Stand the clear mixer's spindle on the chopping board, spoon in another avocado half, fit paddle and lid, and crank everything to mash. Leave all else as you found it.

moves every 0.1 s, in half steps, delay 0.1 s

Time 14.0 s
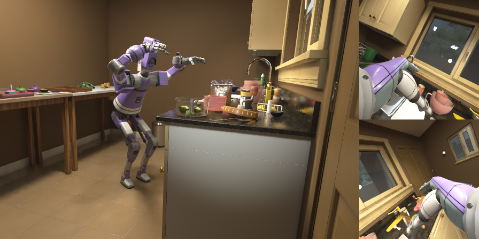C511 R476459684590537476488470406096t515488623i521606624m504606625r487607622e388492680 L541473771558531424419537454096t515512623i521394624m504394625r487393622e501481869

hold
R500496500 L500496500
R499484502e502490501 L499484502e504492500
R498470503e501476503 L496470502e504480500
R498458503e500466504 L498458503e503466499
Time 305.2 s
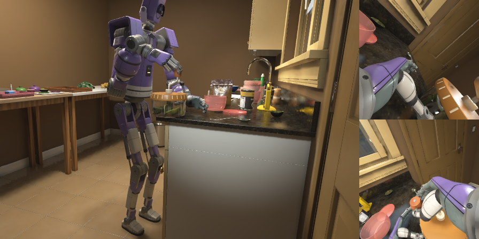C511 R496496525566564539550500414026t516526624i525567625m506566625r490543556e418521565 L514535528462519409408500539096t515525616i521383617m504382618r487381615e492521653

R500494500 L510456543512512479500m500499500e585482552
L503456534517514475500t502500500
R500494500 L498456527519516472500t501500500
R499494502 L495458525520518470500
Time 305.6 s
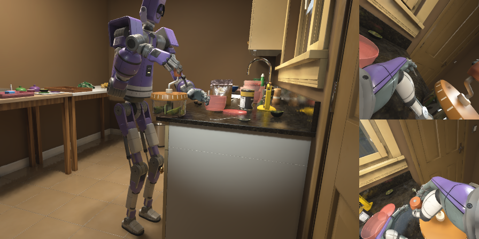C511 R497495525565564540551501414026t516526624i525567625m506566625r490543556e419521564 L516527536460532414411508545096t515526615i521381616m504380617r487380614e507518663

R504494505 L497458526520518470500
R516496509 L497460526519518472500
R522498513 L495460525519518472500
R526498515 L495460525519516472500
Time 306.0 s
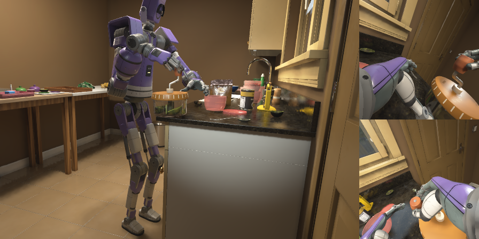C511 R498494526565564540551501414026t516526624i525567625m506566625r490543556e419521564 L515520542459551425420519557096t515526615i521381616m504380617r487380614e524507667

R527496513 L494464526519516472500
R530496513498500499500 L493468528519518472500
R531498511 L491476532519518472500
R533498510 L489480535520516470500
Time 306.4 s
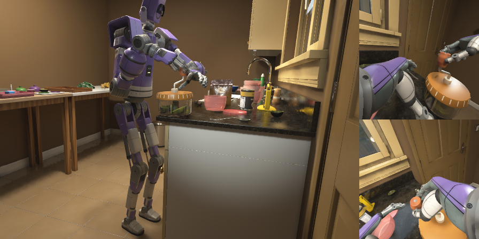C511 R504494529566564539551500414026t516526624i525567625m506566625r490543556e423521564 L514513548464569437432526568096t515526615i521381616m504380617r487380614e535494667

R534498508 L487486539520516470500
R534498506 L487492539519516472500
R535496504 L486498540519518472500
R536498502 L483498541519518472500
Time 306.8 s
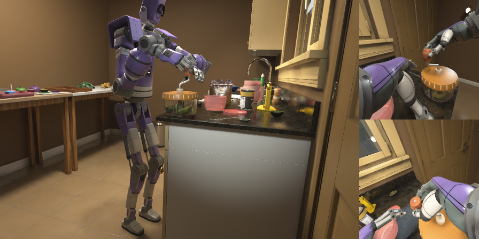C511 R511494531566564539551500414026t516526624i525567625m506566625r490543556e428520564 L512511556474583451446529579096t515526615i521381616m504380617r487380614e541483669

R536498502t505540482i497480493 L483498541519516472500
R536498502 L483498541520516470500e516452496
R536496502 L483500541520516470500e514452492
R537498503 L483500541519516472500
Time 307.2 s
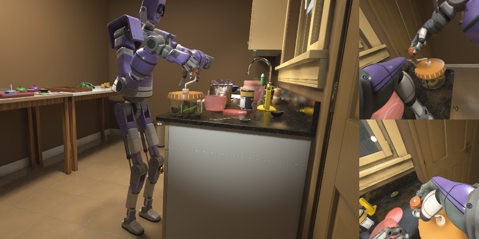C511 R518494531566564539551500414026t516526624i525567625m506566625r490543556e433519563 L509511565487593465462528588096t515526615i521381616m504380617r487380614e545475669

R536498502 L485502538519514476500
R536498502 L486500531516512477500
R533498503 L490500522512508484500
R529502503
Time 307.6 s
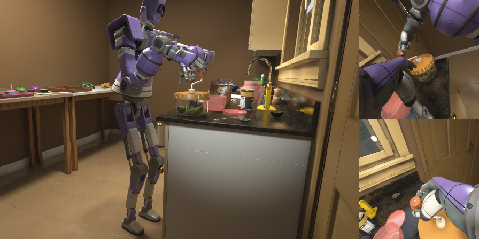C511 R526494532566564539551500414026t516526624i525567625m506566625r490543556e438518563 L506511573502597477476523594096t515526615i521381616m504380617r487380614e546468668

R523504504
R517506503
R512504503
hold
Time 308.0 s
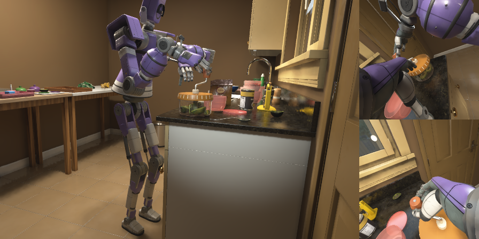C511 R531495532565565539551500414026t516526624i525567625m506566625r490543556e441518563 L506511575505598480478521595096t515526615i521381616m504380617r487380614e547467667

hold
R500498500
hold
hold
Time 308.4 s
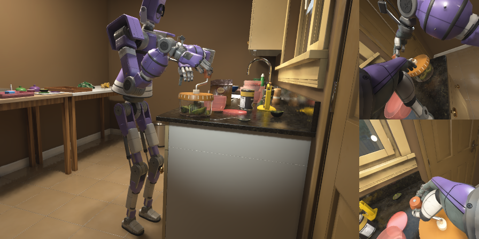C511 R532496532566565539551500414026t517525624i525567625m506566625r490543556e442518563 L506511575505598480478521595096t515526615i521381616m504380617r487380614e547467667

hold
R499498502
hold
hold
hold
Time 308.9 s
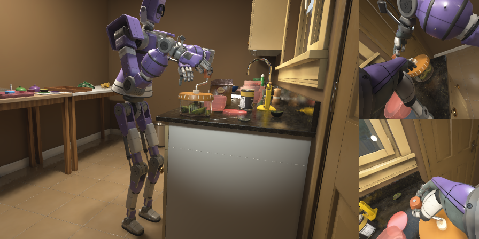C511 R532496532566565539551500414026t517525624i525567625m506566625r490543556e442518563 L506511575505598480478521595096t515526615i521381616m504380617r487380614e547467667

Lt505497502i500499499
Lt533476506i501492495m500495500r500498499
Lt558446498i503487492m500485497r499491496
Lt559418479i504483488m500476492r497484491
Lt526406460i504487490m501473486r496482489
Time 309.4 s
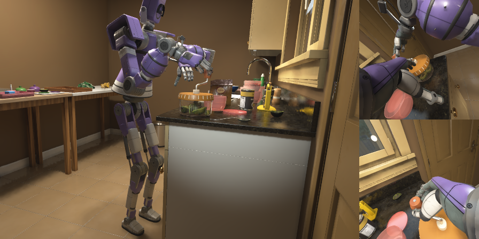C511 R532496532566564539551500414026t517525624i525567625m506566625r490543556e442518563 L506511575505598480478521595096t561493619i523371610m504370616r487374611e547467667

Lt489420459i502492493m501482488r496484488
Lt476452475i501495494
Lt479478489
Lt489492497i501496495m500499499
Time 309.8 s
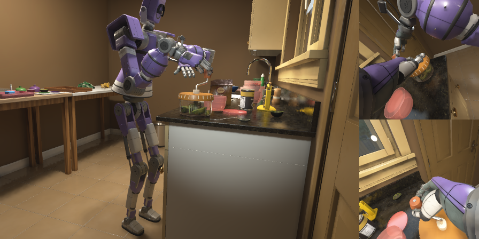C511 R532496532566565539551500414026t517525624i525567625m506566625r490543556e442518563 L506511575505598480478521595033t565401576i526360600m505347603r483356598e547467667

L501504494499502502500t493496499
L505516484496502502500
R500498500 L507526472495500504500
L508534466495500504500t501500500
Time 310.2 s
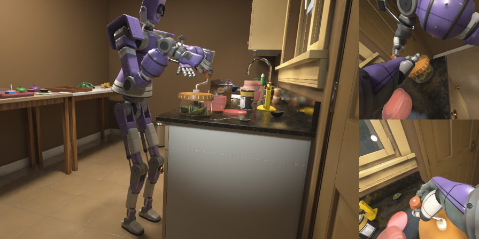C511 R532496532566565539551500414026t517525624i525567625m506566625r490543556e442518563 L506513572503598478479522595030t556396574i527356597m505347602r482355598e546468667

L509534461494500506500t501500500
L510536459494500506500e490524485
L509536461493500505500e488522484
L510534464493500505500t499500500
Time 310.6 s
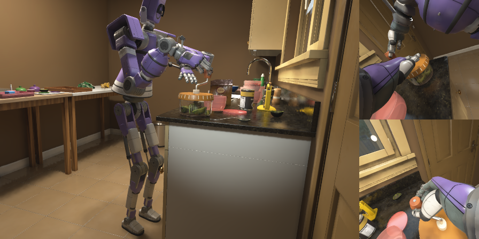C511 R532496532566565539551500414026t517525624i525567625m506566625r490543556e442518563 L508521564500597475478524594030t557396574i527356596m505347602r482355598e544473664

L506532469
L505530475
L503526483
L503522490
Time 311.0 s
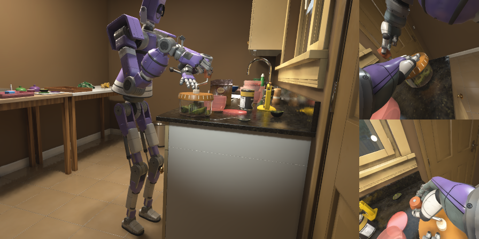C511 R532496532566565539551500414026t517525624i525567625m506566625r490543556e442518563 L509527558498596473477526594030t556396574i527356596m505347602r482355598e542477660

L501518494
L499520497
L500518500
L499520502
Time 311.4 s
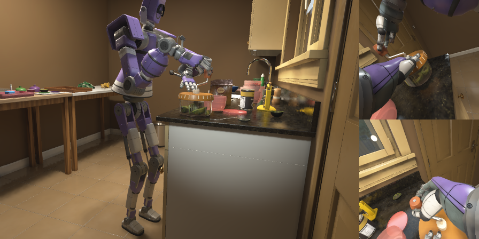C511 R532496532566565539551500414026t517525624i525567625m506566625r490543556e442518563 L510531557498596472477527594031t556396574i527356596m504345600r482354596e540480659

L499518502m500502503
L499514502m500503504
Li500501502m500504505
L499510502505500503500i500502502m500506507r501504505
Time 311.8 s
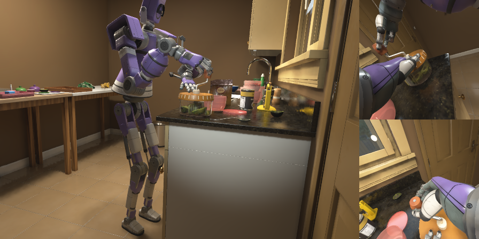C511 R532496533566565539551500414026t517525624i525567625m506566625r490543556e442518564 L510532557499595470477529593032t556396574i527355595m504343598r482352593e540482660

Lr501505506
L501512503510500503500i500501500
L500514504519502504500i500502502m500507508r501506507
R502496489 L499516506520502505500r501507508
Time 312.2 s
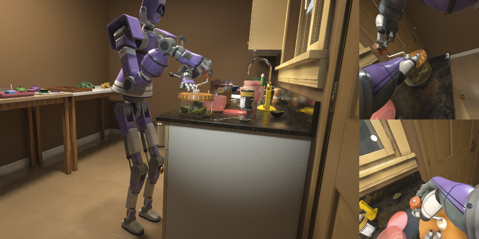C511 R532496533565565539551500414026t517525624i525567625m506566625r490543556e442518564 L510532557498596471477528593032t556396574i527355595m504343598r482352593e540482660

R509496473 Li499502503
R511496458 Lm500509510r501508509
R505496452 Li499503504m500510511r501509510
R496496451
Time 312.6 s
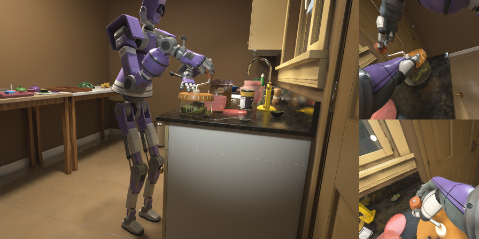C511 R534496527565565539551500414026t517525624i525567625m506566625r490543556e443516561 L510532557498596473478526594032t556396574i527355595m504343597r482352593e540480659

R490496450 Li499504504m500510511r501510511
R482496455 Lm500510511
R474496457 L500522504i499503504m500511512r501510511
R475498467 Li499503504r501511512
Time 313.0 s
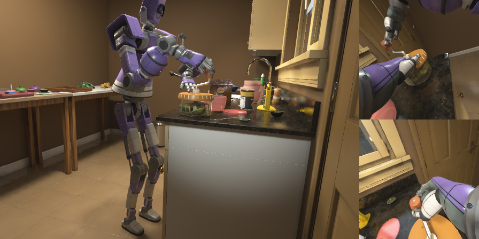C511 R532496519566565539551500414026t517526624i525567625m506566625r490543556e442513557 L510532557498596473478526594031t556396574i527356596m504344598r482352594e540481659

R485498482 Lm500511513r501512512
Lm500512513r501512513
Lm500513514r501513513
Lm500512512
R477498489t503540482m499477488 Lm499513513r501513513
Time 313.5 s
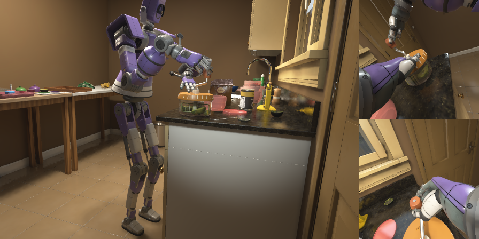C511 R529496515566565539551500414026t517526624i525567625m506566625r490543556e440513555 L510531557498596472478527594031t556396574i527357597m505345600r482353595e540480659

R437498470
R404500474 Lm499514514r500513513
R392500506e433524516
R405500549 Li499501501m499514514r500513513
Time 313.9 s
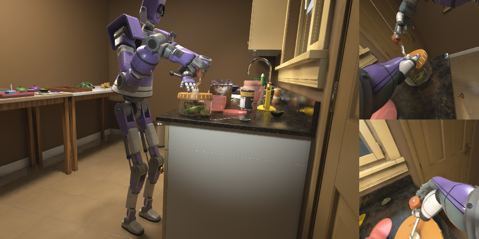C511 R521495511566564539551500414026t517525624i526567625m511567625r490543556e433513554 L510531557498596472479527594030t556396574i527358598m505345600r483354596e540480660

R433498583 Lm499514514r501513513
R472498604 Lm499515514
R512500611 Li500501500
R553498596t504540482i495481493
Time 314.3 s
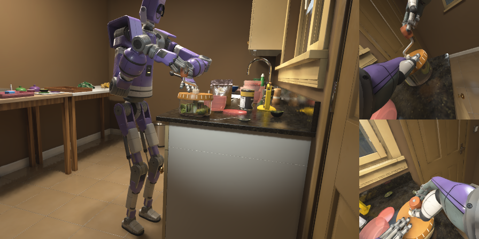C511 R504496525566565538550500414026t517525624i526567625m511567625r490543556e423520563 L510531556499596472479527594030t556396574i526357598m504346601r482355597e540481660

R586498571 Lm500515514r502513512
R605496531
R610496490 Li500500501
R596496450 Lm499515515
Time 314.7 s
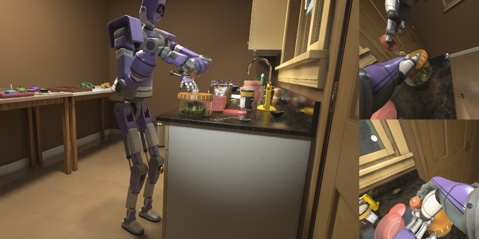C511 R518496540565565539551500414027t517525624i524567625m510567625r490543556e432522568 L510531556498596472479527594029t556396574i527358597m505346601r482355597e540480659

R572496417 Lm499516515
R532496398 Lr501514513
R490496390
R449496405
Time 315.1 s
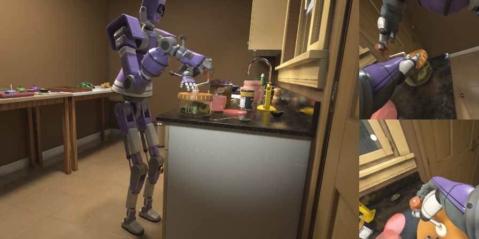C511 R533496525565565540552501414027t516525624i524567625m510566624r490543556e443515559 L510531556498596473479527594030t556396574i527357598m505346601r483355597e540480659

R412498432t505541482i498482494m495476488e450500478 Li500500499
R414498461 Lm498516515
R451500485m494475487 Li500499499m497516515
R486500496
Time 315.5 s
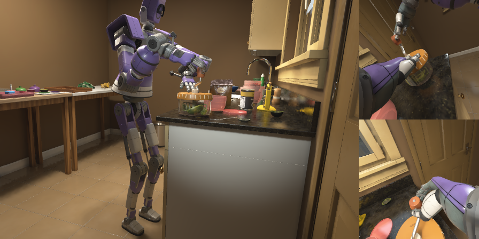C511 R520495511566564539551500414027t517525624i525567625m512567625r490543556e435513554 L510531556499596472479527594029t556396574i527358597m505346602r483355597e540480659

hold
Rt508540482m502478490 Lm498517515
Rm504480491
hold
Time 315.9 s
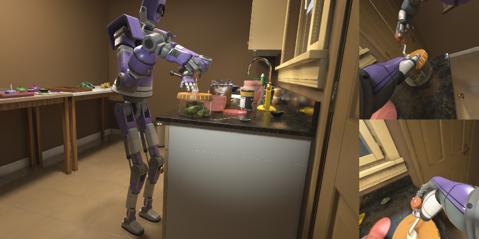C511 R518495510566564539551499414025t515526624i524566625m502566624r490543556e434514554 L510531556498596472479527594030t556396574i527357597m505346601r482355597e540480659

Rm500477489 Lm497517515
hold
R488500505 Lm497517516
R448498518
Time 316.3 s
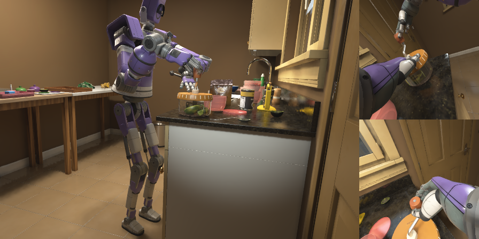C511 R518495510566565539551500414026t518525624i526566625m509566624r490543556e434514554 L510531556499596472479527594030t556396574i527357597m505346601r482355597e540480659

R415498538
R421500572t504540482m495475488
R455500597
R499498608
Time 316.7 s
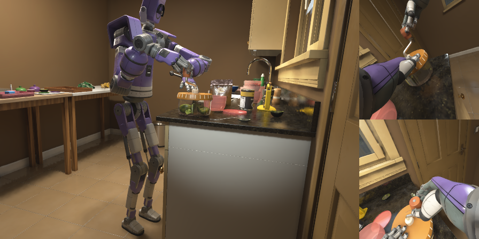C511 R505495518566565538551499414027t518525624i526567625m511567624r490543556e424518559 L510531556499596472479527594030t556396574i527357597m504346602r482355598e540481659

R540498602t505541481m493474486e523522548
R576498577
R601498545m496475487 Lr502513512
R611500500t509541481i498484495m501478490
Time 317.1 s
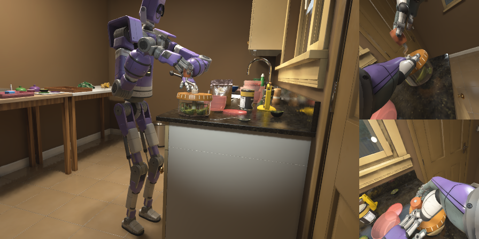C511 R511495538566565539551499414026t514525624i524566625m504566624r490543556e427523568 L510531556499596472479527594030t556396574i527357597m505347602r482355598e540480659

R607500460m504481492
R580500422t508542481m506484493
R545498399m504481492
R502498390t506541481m502480491
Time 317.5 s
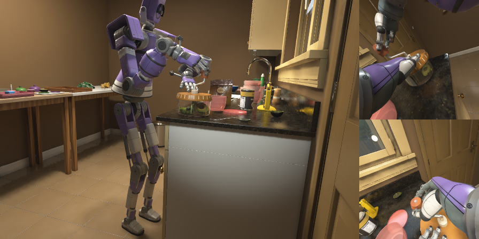C511 R531496532565565539552500414025t516525624i526565625m503565624r490543556e441518563 L510531556499596472479527594030t556396574i527357597m505347602r483355598e540480659

R463498397
R425498419m501479490 Lm496518515
R399498450 Lr501512512
R388498497
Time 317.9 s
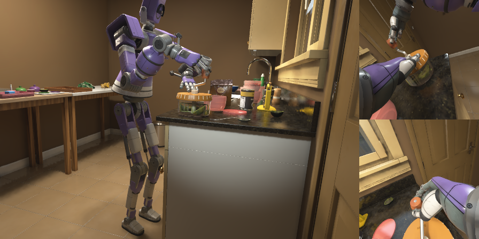C511 R525496513566565539552500414025t516525624i526566626m504566624r490543556e438513554 L510531556498596472480527594030t556396574i527357597m505347602r483355598e540480659

R396498539e431532531
R423498576i495482494m500477489 Lm496518516
R459498599 Lm496518516
R501500609 Lr501511511
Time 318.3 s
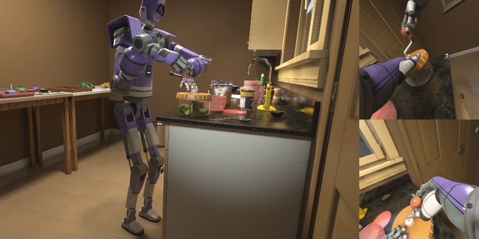C511 R506495515566565538551499414025t516526624i527566626m505566625r490543556e424518559 L510531556499596472479527594029t556396574i527357597m505347602r482356598e540480659

R543502604m504479490 Lm496517515r501511510
R583502581 Lr501511510
R606500545
R616498500 Lr502511510
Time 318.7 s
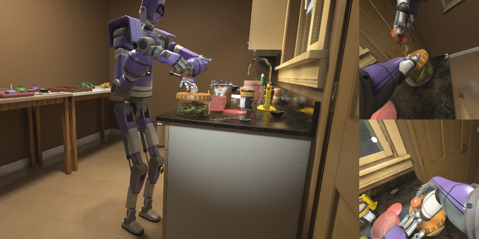C511 R510495538566565538551499414025t516525624i525565626m503565624r490543556e426523568 L509531556499596472479527594030t556396574i527357597m504347602r482355598e540480659

R609498460
R583498421 Lm495517515
R546498402
R505498392e512470456
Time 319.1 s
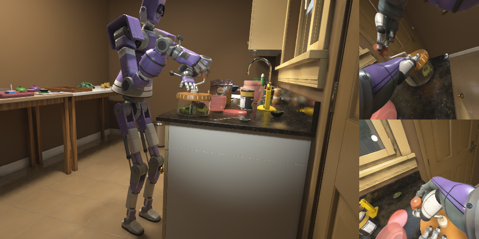C511 R530495532565565539551500414025t515525624i525566626m503566624r490543556e440518563 L510531556499596472480527594030t556396574i527357597m505347602r483356598e540480659

R465498396501502498500
R427498423
R416498453 Lm495516516
R443498478
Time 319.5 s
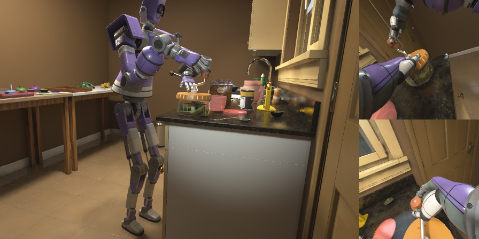C511 R525495513566564539551500414025t516526624i525566626m503566624r490543556e438513555 L510531556498596472480527594030t556396574i527357597m505347602r483356598e540480659

R480498495
Lm495515514r501511511
Lm495516515
Lr501510511
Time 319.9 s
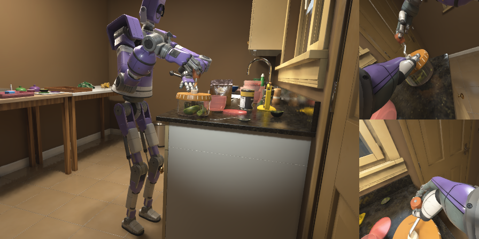C511 R518495511566564539551499414025t516526624i525566626m504566624r490543556e433514554 L510531556498596472480527594030t556396574i527357597m505346602r483356598e540480659

Lm495515514r501510510
Rt505540481i496481493m502478490
R500500496 Lm495515513r501509509
Lm495516514
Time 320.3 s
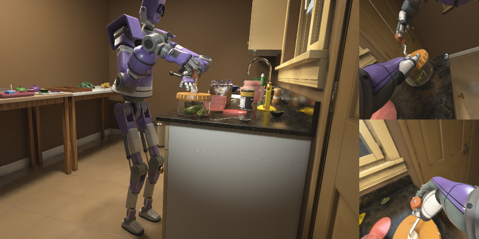C511 R518495511566564539551500414025t516526624i525566626m504566624r490543556e433514554 L510531556499596472480527594030t556396574i527357597m505346602r482355598e540480659

Lm494515513r501510509
Lm494516514r501509509
R499498497 Lr501510509
R470498508 Lm495517514r501510510
R429498523
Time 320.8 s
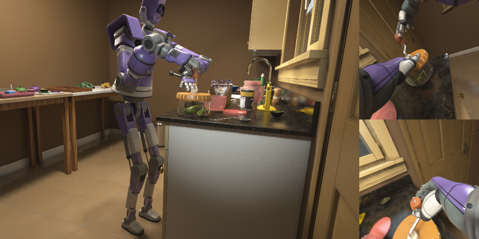C511 R518495510566564539551500414026t515525624i525566626m509566625r490543556e433514554 L509531556498596472480527594030t556396574i527357597m504346601r482355597e540480659

R415500555t507540481m496477489
R432502588
R479502608 Lm494515514
R524502609e510528554
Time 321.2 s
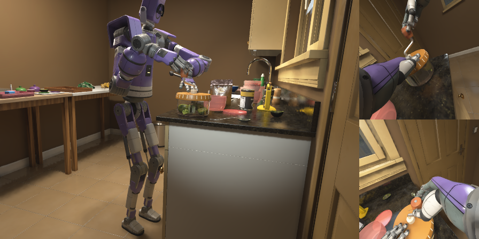C511 R505495518567564538550499414026t514526624i524566626m505567625r490543556e422519560 L509531556499596472480527594029t556396574i527357597m504347602r482355598e540480659

R565502591
R597504564 Lm495516515
R612502522i498484494m503480491 Lm495518516
R616502480
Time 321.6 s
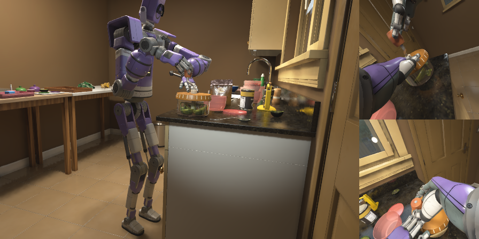C511 R513495539566564538551499414025t515524624i523564625m502564624r490543556e428523569 L509531557498596472480527594030t556396574i527357597m504346601r482355597e540480659

R594500439t507543481 Lm495518516
R569498410 Lm495518517
R527500395
R488500389
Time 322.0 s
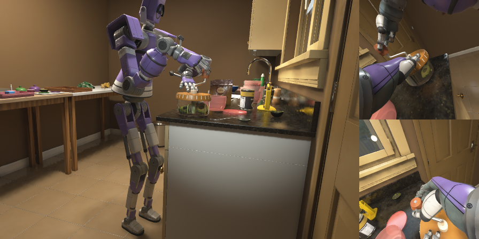C511 R531495530565565539551500414026t515524624i525564625m506565625r490543556e442517562 L509531556499596472480527594030t556396574i527357597m504347601r482355597e540480659

R446500406
R414498429 Lm495517516
R398500473
R391500515e430526521 Lm495517515
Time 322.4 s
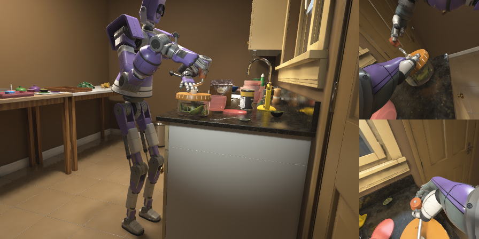C511 R522495511566564539551500414026t516524624i525565625m507565625r490543556e436513554 L509531556498596472480527594030t556396574i527357597m505346602r483355597e540480659

R408500558 Lm495518516
R436500590t507540481i496481493m498477488
R480500609 Lm495517515
R523502611
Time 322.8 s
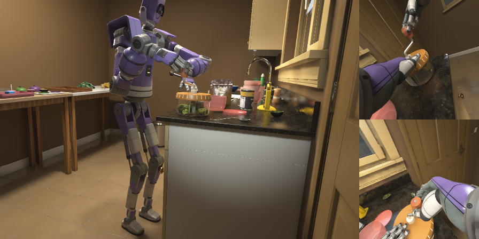C511 R504495518567564538550499414026t515526624i525566625m507567625r490543556e423519561 L509531556499596472480527594030t556396574i527357597m504347602r482356598e540480660

R565502591 Lm495517514
R597504564t508542481i498483495m503479491 Lm495517515
R615502521 Lr502510509
R614500479 Lm495517515
